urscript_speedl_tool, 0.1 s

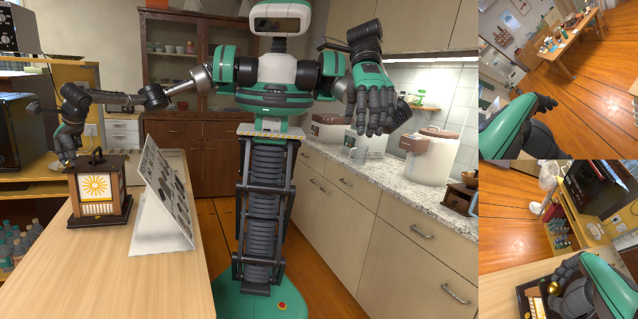R -514 303 795, 13 99 -7, -81 15 57, 20, tips 15 28 124, 24 63 125, 6 62 125, -10 42 56, -22 42 51. L 263 99 587, 0 100 0, 10 0 99, 96, tips 15 12 123, 21 -106 124, 4 -106 125, -13 -107 122, -28 -104 102. Base. Camera 1367, 2 32 95, 100 -6 0

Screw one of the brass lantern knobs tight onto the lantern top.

speedl(in_tool([0.000, 0.000, 0.000, -0.01, -0.08, -0.52]), a=5) # right
rq_move(204) # right
set_thumb([-0.010, -0.040, -0.001]) # right
set_index([0.000, 0.020, 0.000]) # right
set_middle([0.001, 0.020, -0.001]) # right
set_ring([0.000, 0.000, 0.000]) # right
set_little([0.000, 0.000, 0.000]) # right
speedl(in_tool([0.000, 0.000, 0.000, 0.00, 0.00, 0.00]), a=5) # left
rq_move(0) # left
set_thumb([0.000, 0.000, 0.000]) # left
set_index([0.000, 0.000, 0.000]) # left
set_middle([0.000, 0.000, 0.000]) # left
set_ring([0.000, 0.000, 0.000]) # left
set_little([0.000, 0.000, 0.000]) # left
set_base([0.000, 0.000, 0.00])
